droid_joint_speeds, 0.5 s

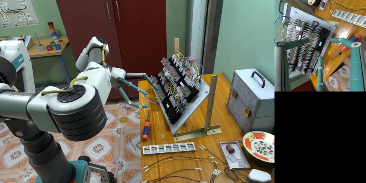R joints 100 26 -90 123 -136 94 99, 576 18 174, 75 4 -66, -66 6 -75, 81, tips 0 -47 199, 41 23 200, -40 23 200. Torso joints 263. Base. Camera 563 -655 672, -4 82 -57, 99 -2 -11

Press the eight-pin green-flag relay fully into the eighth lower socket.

done
